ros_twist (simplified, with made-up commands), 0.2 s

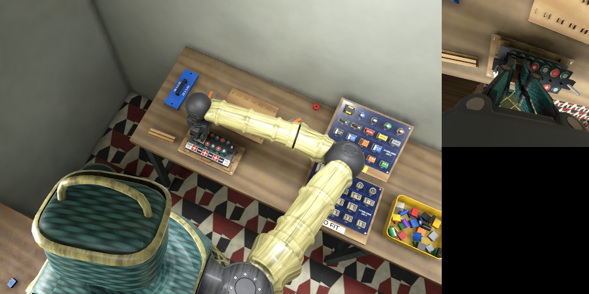R 570 80 905, -1 -1 -100, -10 -100 1, 11. Base. Camera 64 -168 2269, 33 11 -94, 34 -94 1

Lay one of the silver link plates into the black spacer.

twist: {linear: {x: 0.000, y: 0.000, z: 0.000}, angular: {x: 0.00, y: 0.00, z: 0.00}}
gripper: {position: 0.000}
cmd_vel: {linear: {x: 0.000, y: 0.000}, angular: {z: 0.00}}
